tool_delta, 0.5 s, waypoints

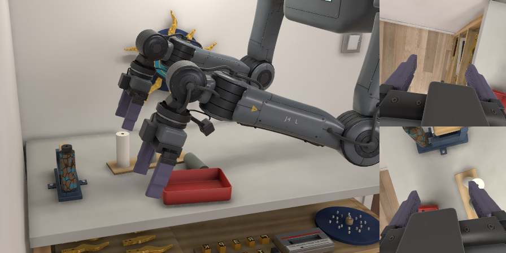R -159 425 1174, -34 94 -11, -30 0 96, 94. L -69 424 826, -34 93 -11, -32 0 95, 94. Base. Camera 609, 1 35 94, 100 -3 0

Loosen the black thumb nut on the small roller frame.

R550481512490493561456 L501500500
